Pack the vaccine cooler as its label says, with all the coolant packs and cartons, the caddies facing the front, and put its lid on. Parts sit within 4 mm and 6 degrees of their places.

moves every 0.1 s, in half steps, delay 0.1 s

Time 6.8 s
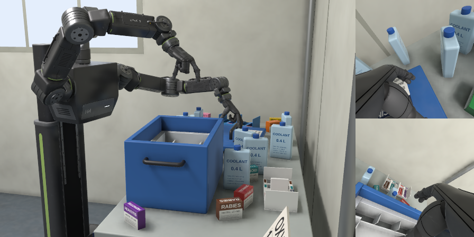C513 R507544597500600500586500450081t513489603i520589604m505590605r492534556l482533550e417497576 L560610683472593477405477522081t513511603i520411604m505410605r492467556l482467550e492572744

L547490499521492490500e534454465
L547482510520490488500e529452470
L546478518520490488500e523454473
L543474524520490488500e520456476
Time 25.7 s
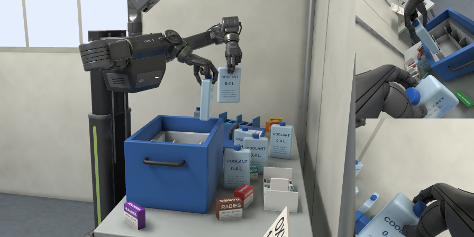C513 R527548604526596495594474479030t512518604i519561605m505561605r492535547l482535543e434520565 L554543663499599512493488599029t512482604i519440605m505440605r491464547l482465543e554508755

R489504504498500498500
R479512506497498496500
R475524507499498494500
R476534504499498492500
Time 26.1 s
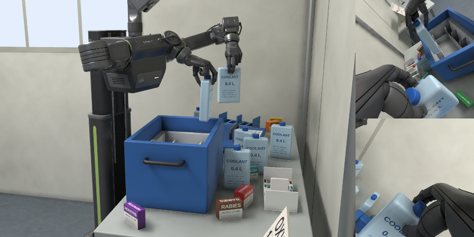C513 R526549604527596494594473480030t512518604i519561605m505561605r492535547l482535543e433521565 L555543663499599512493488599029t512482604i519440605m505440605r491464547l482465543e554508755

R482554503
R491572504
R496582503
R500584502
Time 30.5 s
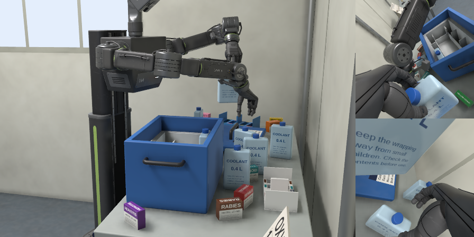C513 R571589645492600494574510566055t513506605i520572605m505573605r492534555l483533550e493534598 L555543663499599511493488599029t513482604i519440605m505441605r491464547l482465543e554508755

R498516502
hold
hold
hold
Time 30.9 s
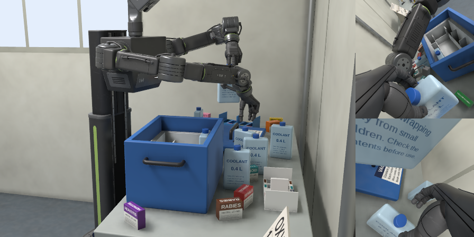C513 R571592646492599492571512570055t513506605i520572605m505573605r492534555l483533550e494535600 L554543663499599511493488599029t513482604i519440605m505441605r491464547l482465543e554508755

hold
hold
R495498497
hold
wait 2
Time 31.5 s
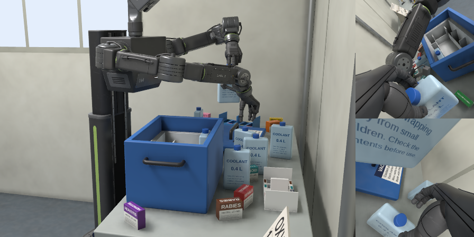C513 R571592646492599492571512570055t513506605i520572605m505573605r492534555l483533550e493535599 L555543663499599511493489599029t513482604i519440605m505441605r491464547l482465543e554508755

R496516499
R494536499500500502500e506516509
R494556501
R496562501t500501500i500498500m500497500
R496558501t500504500i500495500m500495500
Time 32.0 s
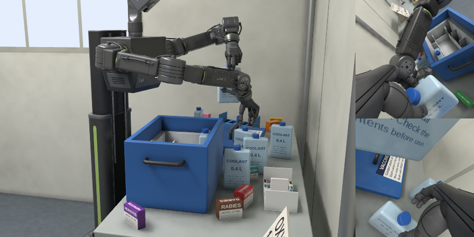C513 R571598646491599492571513570055t513506605i520572605m505573605r492534555l483533550e494537600 L555543663499599511493489599029t513482604i519440605m505441605r491464547l482465543e554508755

R496548501m500495500
R496530499t500504500i500495500m500495500
Rt500503500
Ri500499500m500499500
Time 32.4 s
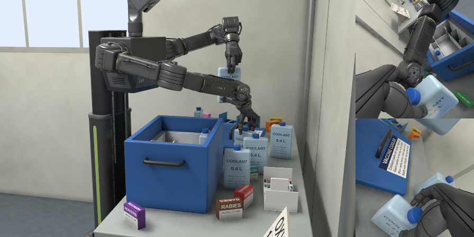C513 R571607646490599492570513570045t513509605i520567605m505567605r492534555l483533550e494543602 L555543663499599511493489599029t513482604i519440605m505441605r491464547l482465543e554508755

Rt500509499i500495499m500495499r500500499l500500498
R496498501t500503500i500495500m500495500r499500500l499500500
Rt500505500i500495500l499500500
Rt500504500i500496500m500496500r500500501l500500501
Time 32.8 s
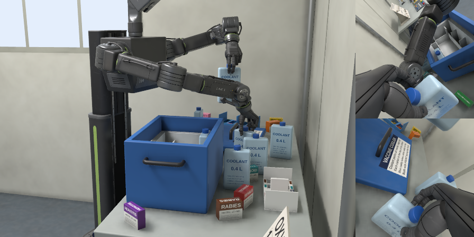C513 R571607646491599492571513570035t513515604i520562605m505563605r492534555l482533550e494543602 L555543663499599511493489599029t513482604i519440605m505441605r491464547l482465543e554508755

Ri500495500m500495500
Rt500501500i500499500m500499500
Rt500511498i500495499m500496499r500500499l500500499
Rt501521495i499491498m500492497r500500497l500500498
Rt502528491i499487496m500488495l501500498
Rt502526491l501501498
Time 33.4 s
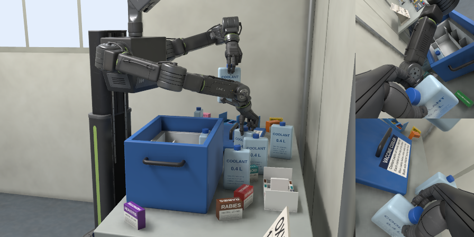C513 R571607646491599492571512570029t513518604i520560605m505560605r492534553l482533549e494543602 L555543663499599511493489599029t513482604i519440605m505441605r491464547l482465543e554508755

Rt502527491i499485496m500486495r500500498l501501498
Rr500500498
Rt503526491r500500498l500500498
Rr500500498l500500498
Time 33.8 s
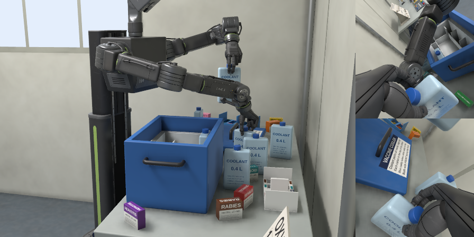C513 R571607646491599492571512570029t513518604i521559605m506560605r492534551l483534546e494543602 L555543663499599511493488599029t513482604i519440605m505441605r491464547l482465543e554508755

hold
Rr500500498l500500498
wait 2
R496496501t504527491r500501499l500501499
Lt501474492m500514495
hold
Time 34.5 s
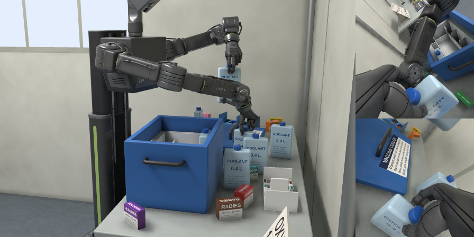C513 R571607646491599492571513570029t513518604i521559605m506560605r492534548l482534544e494543602 L555543663499599511493489599029t513482604i519440605m505441605r491464547l482465543e554508755

hold
R496472501500502498500r499501499l500501499
R496442499500506498500
R495404497500512500500e494444481
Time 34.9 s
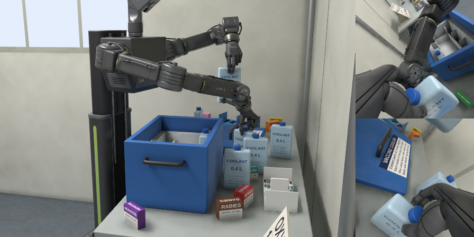C513 R571606646491599492571512569029t514518604i521560605m506560605r492535548l482535543e494541601 L555543663498599511493488599029t512482604i520441605m505441605r491464547l482465543e554508755

R493378495500520500500e492426477
R490364492500524500500e491416475
R487362486500526500500e486414478
R482364479500528500500 Lt503473492i499513497
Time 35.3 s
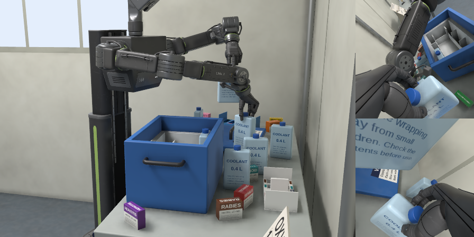C513 R570586645490599493579512561029t514518604i521560605m506560605r491535547l482536543e492527596 L555543663498599511493488599029t512482604i520441605m505441605r491464547l482465543e554508755

R479364473502528500500
R473366464502528500500
R466372458500526500500e460428473
R458378447500526500500
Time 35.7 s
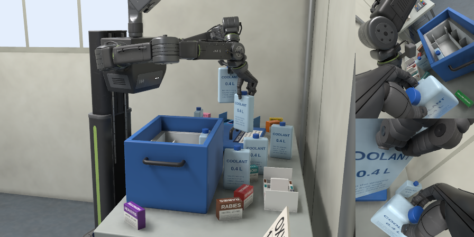C513 R567563640490599495588512547029t514518604i521560605m506560605r491535547l482536543e486514591 L555543663499599511493489599029t512482605i520441606m505440605r491464547l482465543e554509755

R451388434500528500500
R443404421500528502500
R434420411500528502500
R428438399500528502500e417476450
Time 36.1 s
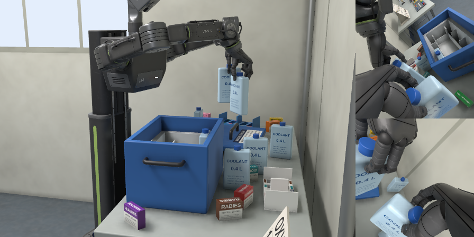C513 R559545628489599497594512531029t514518604i521560605m506560605r491535547l482536543e475505584 L555543663498599511493489599029t512482605i520441606m505440605r491464547l482465543e554508755

R425454394500528500500e414484451 Lt504474491i498514496
R423474392500526500500e410496452
R426494398500524500500e413504457
R443518423500522502500e435516467
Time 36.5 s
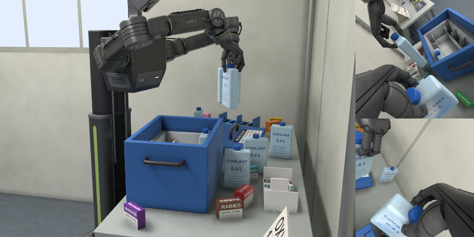C513 R546538610489599499598511516029t514518604i521560605m506560605r491535547l482536543e459503575 L554543663498599511493489599029t513482605i519440606m505441605r491464547l482465543e554508755

R463534452500518502500e461520479
R482530479e484516489
R493516493
hold
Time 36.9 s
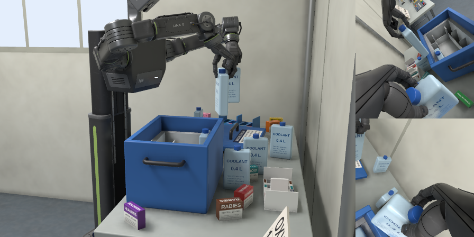C513 R541543602488599500599512506029t514518604i521560605m506560605r491535547l482536543e453506572 L554543662499599512493488599029t514482604i519440606m505441605r491464547l482465543e554508755

hold
hold
hold
hold
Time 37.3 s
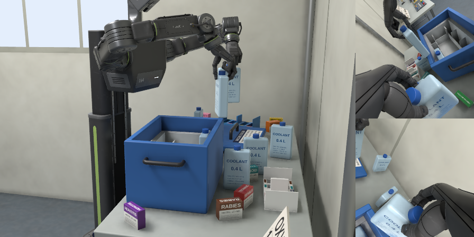C513 R541543602488599500599512506029t514518604i521560605m506560605r491535547l482536543e453506572 L554543663499599512493488599029t514482604i519440606m505441605r491464547l482465543e554508755

Lt501474492
R498498502
hold
hold
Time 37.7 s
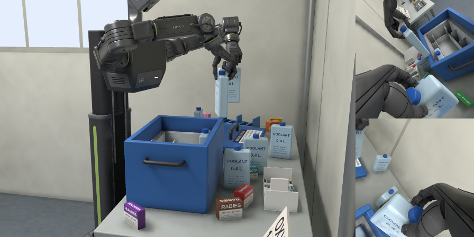C513 R541544602488599500599512506029t514518604i521560605m506560605r491535547l482536543e453506572 L554543663499599512493488599029t513482605i519440606m505441605r491464547l482465543e554508755

hold
B500499499
B497494490
B491485475
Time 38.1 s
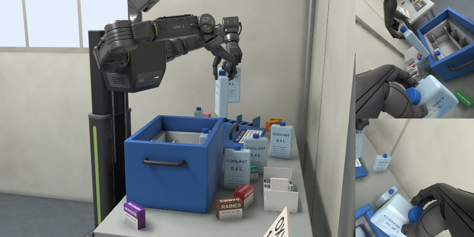C513 R541544601488599500599512506029t514518604i521560605m506560605r491535547l482536543e453506572 L554543662499599511493488599029t513482605i519440606m505441605r491464547l482465543e554508754

B485475458
B480467444
B477463436
B476462435
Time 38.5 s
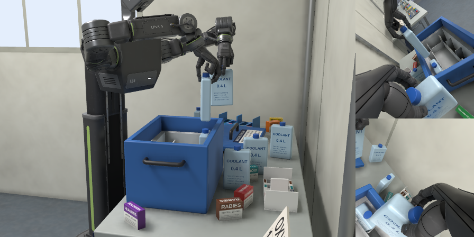C513 R520544586488599502599512495029t514518604i521560605m506560605r491535547l482536543e428506566 L541543645500599511504489599029t513482605i519440606m505441605r491464547l482465543e550508736

B479465441
R506494509498500500500 B483472451
B488481466
R507496507 B494491483
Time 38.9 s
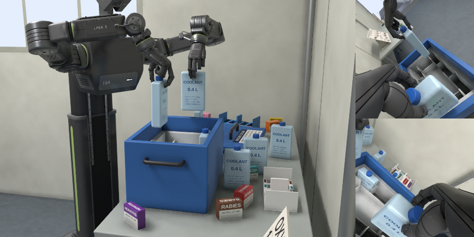C513 R482544565489599504597511478029t514518604i521560605m506560605r491535547l482536543e391506562 L513543620502599512522488597029t513482605i519440606m505441605r491464547l482465543e540508709

hold
hold
hold
hold
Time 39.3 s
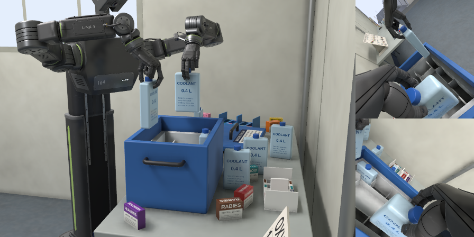C513 R478544564489599504596512475029t514518604i521560605m506560605r491535547l482536543e385506563 L510544617502599511525488596029t513482605i519441606m505441605r491464547l482465543e538508705

hold
hold
hold
hold
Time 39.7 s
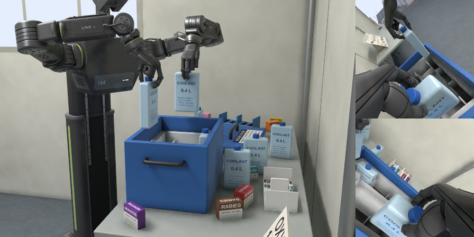C513 R477544564489599504596512475029t514518604i521560605m506560605r491535547l482536543e385506563 L509543617502599511525488596029t513482605i519440606m505441605r491464547l482465543e538508705

hold
hold
Rt504527491i497485496r500501500
hold
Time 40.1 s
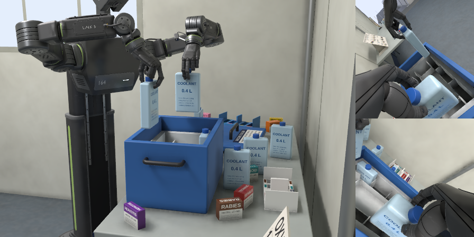C513 R477544564489599504596512475029t514518604i521560605m506560605r491535547l482536543e385506563 L510543617502599511525488596029t513482605i519440606m505441605r491464547l482465543e538508705

R498500502 L498500500
R502514502 L495516495
R504530501 L494532491498498500500
R504546501500500498500t500527491m499488496 L494546491
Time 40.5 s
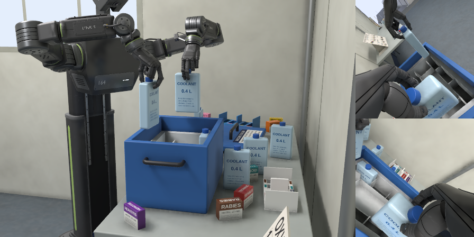C513 R477545564489599504596512475029t516518604i519560605m506559605r491536547l482536543e385507562 L509545617502599511525488596029t513482605i519441606m505441605r491464547l482465543e538509704

R502556502 L495558495498498502500
R498570502 L496572499
R496580503 L496582503
R497584505e501534494 L499584504e506532499
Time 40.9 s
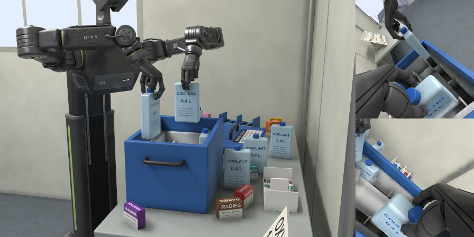C513 R478556563489599504596511474029t515518604i519560605m505559605r491536547l482536543e385513561 L509556615501599511524489597029t513482605i519440606m505441605r491464547l482465543e539515703

R493580503e499530494 L500580508e505532503
R486570501e495528495 L500570512e503526506
R484564499e495528495 L499564514e501526504
R488564500e499530496 L498564511e502526500
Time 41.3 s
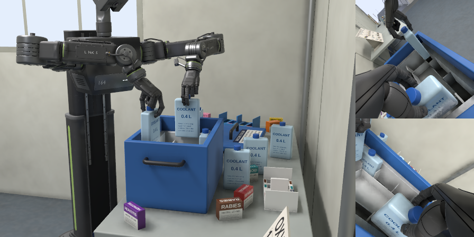C513 R477569563489599504596511475029t515518604i519560605m505559605r491536547l482536543e384517560 L509569616501599511524489597029t513482605i519440606m505441605r491464547l482465543e540519704

R494572503e506532497 L497570505e503530495
R498582502e516538497 L498580500e501536486
R500586502e514538497 L498586500e501540486
R500586500e520540496 L498586500e503536483
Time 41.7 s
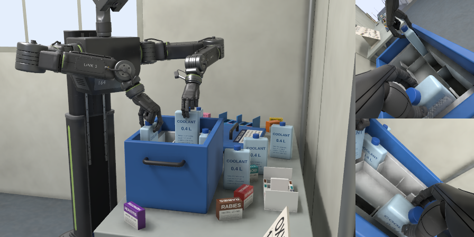C513 R477584563490599504596511475029t513518604i519560605m505560605r491536547l482536543e385524560 L509584617501599511524489597029t513482605i519441606m505441605r491464547l482465543e540526703

R500574500e518534499 L496574501
R498556502 L496554501
R498534502 L496534501
hold
